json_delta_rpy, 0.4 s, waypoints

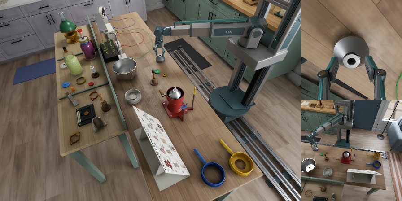R 676 -356 69, 0 0 -100, 70 -71 0, 54. Camera 1167 917 1071, -16 -62 -77, -93 36 -9

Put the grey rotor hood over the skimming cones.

{"arm": {"position": {"x": 0.2, "y": 0.4, "z": -1.3}, "grip": 0.15}}
